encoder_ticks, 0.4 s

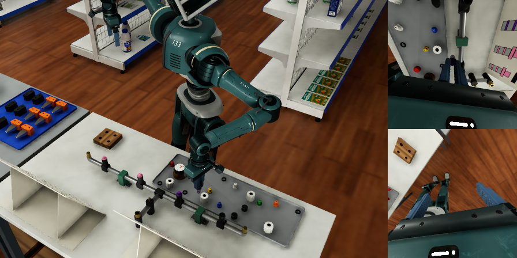R joints -11 113 36 129 -58 93 -131, 300 -296 1226, 0 0 -100, 0 -100 0, 110. L joints 104 112 -113 108 -98 83 -72, 255 551 1001, 0 0 -100, 95 33 0, 11. Torso joints 507. Base. Camera 721 1441 2127, -34 -68 -65, -90 44 1
1919,3331,2457,3511,1389,3110,557,110,3237,3317,761,3282,933,2987,1224,11,507,0,0,2048

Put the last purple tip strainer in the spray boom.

1920,3333,2458,3509,1391,3111,556,110,3244,3332,791,3081,950,2997,1044,8,506,0,0,2048
